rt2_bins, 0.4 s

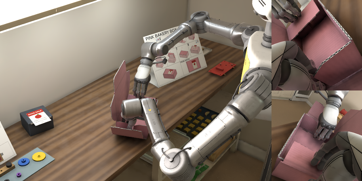R 586 -123 91, 2 9 -100, 11 99 9, 28, tips 15 29 134, 25 73 136, 6 73 136, -11 73 132. L 599 100 20, 19 3 -98, -18 98 -1, 0, tips 17 -40 134, 24 -52 135, 7 -53 133, -11 -54 131. Base. Camera 223 1409 1063, 22 -83 -52, -96 -26 2

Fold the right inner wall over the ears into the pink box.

0 127 127 124 125 131 151 185 128 128 128 128 128 128 128 128 128 128 128 128 128 128 128 128 128 128 255 128 128 128 128 128 128 128 128 128 128 128 128 128 128 128
